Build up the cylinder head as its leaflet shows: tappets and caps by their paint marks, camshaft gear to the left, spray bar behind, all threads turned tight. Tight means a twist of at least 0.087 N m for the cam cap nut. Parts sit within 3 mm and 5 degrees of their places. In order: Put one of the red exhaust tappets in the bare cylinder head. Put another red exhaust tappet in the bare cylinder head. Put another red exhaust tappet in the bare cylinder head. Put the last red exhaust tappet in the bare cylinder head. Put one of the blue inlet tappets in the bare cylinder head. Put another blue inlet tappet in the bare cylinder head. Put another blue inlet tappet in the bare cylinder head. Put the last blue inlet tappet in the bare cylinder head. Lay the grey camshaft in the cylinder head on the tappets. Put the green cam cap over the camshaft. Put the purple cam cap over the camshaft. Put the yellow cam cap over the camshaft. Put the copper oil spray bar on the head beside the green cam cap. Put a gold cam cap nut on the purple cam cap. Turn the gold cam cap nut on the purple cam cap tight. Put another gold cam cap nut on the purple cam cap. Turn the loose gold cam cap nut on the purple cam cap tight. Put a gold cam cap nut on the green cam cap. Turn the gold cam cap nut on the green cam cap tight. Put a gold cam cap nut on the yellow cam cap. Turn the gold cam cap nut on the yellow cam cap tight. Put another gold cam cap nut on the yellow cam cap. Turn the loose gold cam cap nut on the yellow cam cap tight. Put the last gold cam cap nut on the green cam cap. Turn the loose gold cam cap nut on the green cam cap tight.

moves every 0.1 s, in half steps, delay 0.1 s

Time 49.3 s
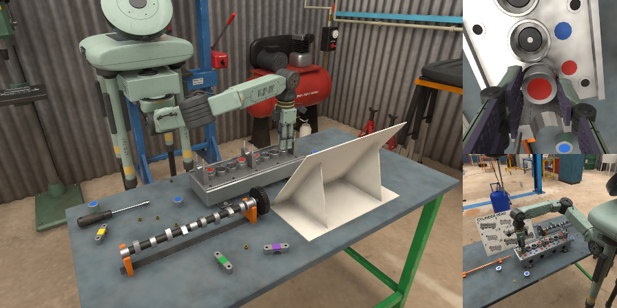C528 R548633522500600500472500596033e473581472

R500510500
R500508500
hold
hold
R500502500500500500510
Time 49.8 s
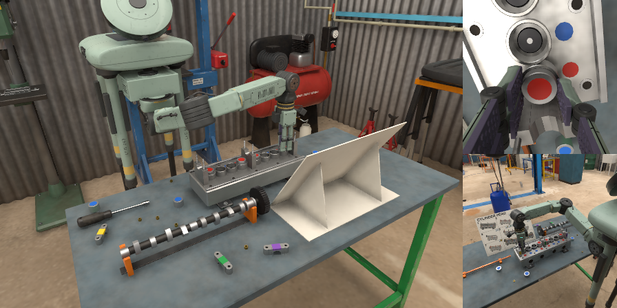C528 R548635522500600500472500596033e473582472

R500502500500500500507
hold
hold
hold
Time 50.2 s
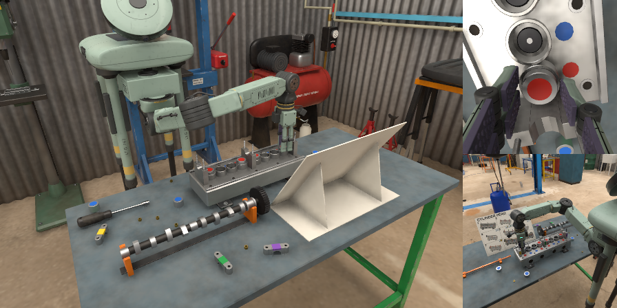C528 R548635522500600500472500596040e473582472

hold
R500488500
R500470500
R500438500
R500416500
R500412502
